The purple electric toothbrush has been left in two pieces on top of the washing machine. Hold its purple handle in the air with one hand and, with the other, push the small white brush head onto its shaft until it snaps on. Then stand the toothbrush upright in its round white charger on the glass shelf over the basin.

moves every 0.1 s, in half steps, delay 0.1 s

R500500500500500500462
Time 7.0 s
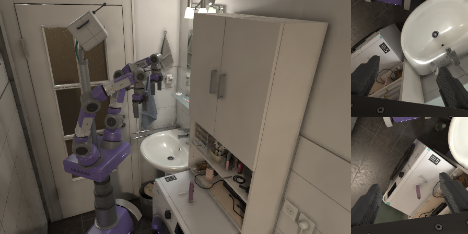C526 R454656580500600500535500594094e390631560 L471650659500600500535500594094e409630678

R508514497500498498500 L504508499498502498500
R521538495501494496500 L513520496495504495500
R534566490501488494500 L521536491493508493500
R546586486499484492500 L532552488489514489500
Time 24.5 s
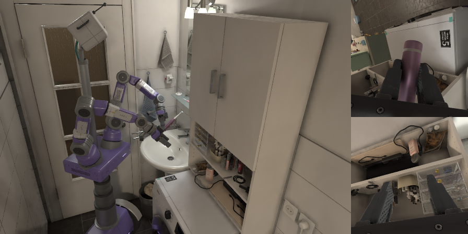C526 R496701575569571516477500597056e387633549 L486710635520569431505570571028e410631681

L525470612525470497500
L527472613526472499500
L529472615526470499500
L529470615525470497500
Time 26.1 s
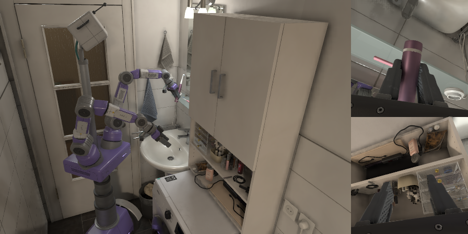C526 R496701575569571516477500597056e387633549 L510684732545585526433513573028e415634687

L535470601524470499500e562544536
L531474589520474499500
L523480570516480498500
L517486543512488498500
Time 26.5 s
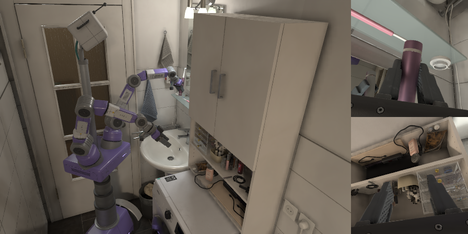C526 R496701575569571516477500597056e387633549 L517677753537579549418503558028e427643694

L509490523508494499500
L505494511
L502500502500498500500
L500500500
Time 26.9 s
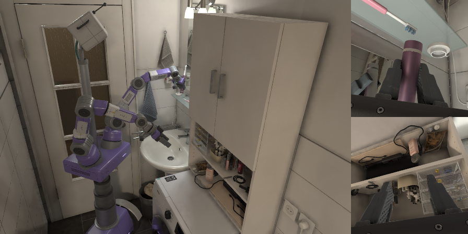C526 R496701575569571516477500597056e387633549 L519675760535576556415500553028e433647695

hold
hold
L493502521502500498500
L488504547
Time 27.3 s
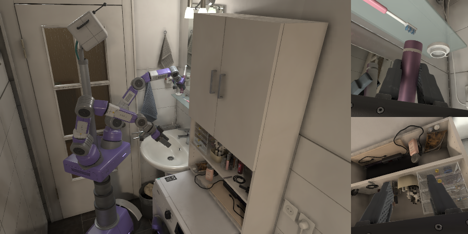C526 R496701575569571516477500597056e387633549 L519675760534575556415500552028e433648695

L480508572504500499500
R500500502 L477510586506500497500
L475514585507500495500
L480518576507500495500
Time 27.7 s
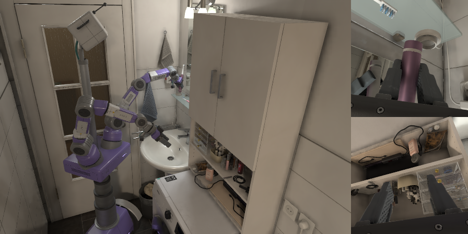C526 R496701576569571516477500597056e387633549 L514677776536573558415500552028e433651700

L491526553506500497500
L500530528504500497500
L503524510504500497500
L501512504
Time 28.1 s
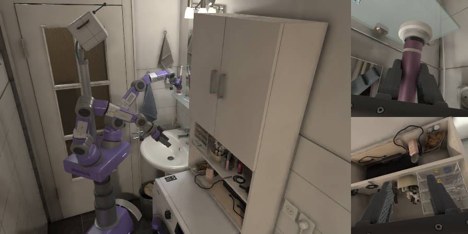C526 R496701576569571516477500597056e387633549 L513683786538570561415500552028e433654705

L500504502507500495500
L498506498513500492500
L497508496515500490500
L495508491515500492500
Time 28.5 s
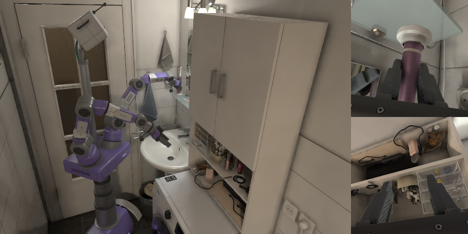C526 R496701576569571516477500597056e387633549 L513685786540564566415500552028e430651703

L497506494509500495500
L499504496502500498500
hold
L500504500
L500504500500500502512
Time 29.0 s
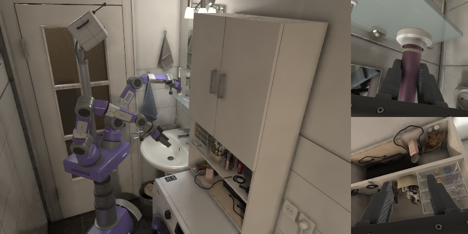C526 R496701576569571516477500597056e387633549 L512686785543558569415500552028e427647700

hold
hold
L500504500498500500500
hold
hold
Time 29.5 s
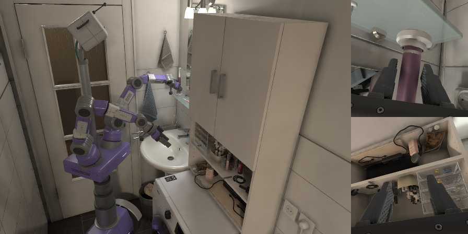C526 R496701576569571516477500597056e387633549 L512686785543558569415500552040e427647700

L498500498500500500524
L488498482
L476494465
L463490443
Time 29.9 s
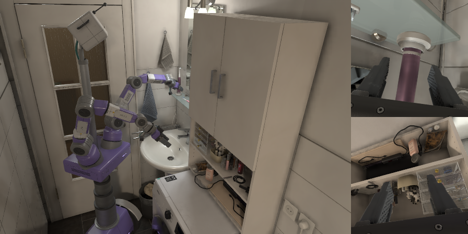C526 R496701576569571516477500597056e387633549 L511686783543558569415500552064e426646699

L455488425
L452488421
L453490425
L461494440
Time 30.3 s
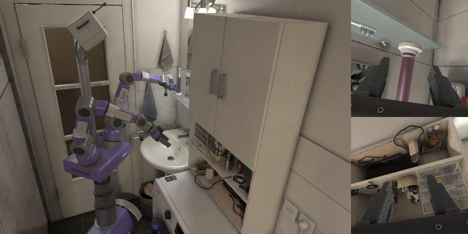C526 R496701575569571516477500597056e387633549 L501683767543558569415500553064e415636689

L473496458
L487500478
L497500494
hold
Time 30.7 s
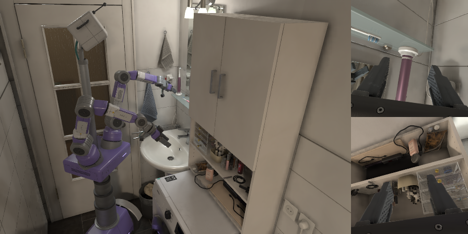C526 R496701575569571516477500597056e387633549 L496683760543558569415500552064e408631684

hold
hold
hold
hold
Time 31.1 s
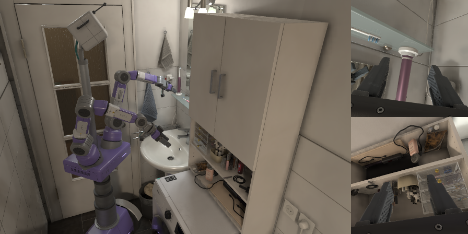C526 R496701576569571516477500597056e387633549 L496683760543558569415500552064e408631684

hold
hold
hold
hold
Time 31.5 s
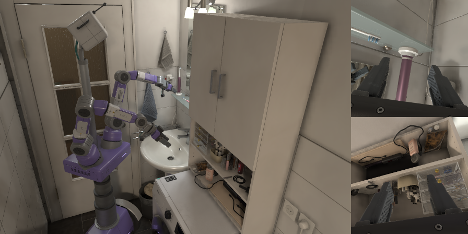C526 R496701576569571516477500597056e387633549 L496683760543558569415500552064e408631684

done
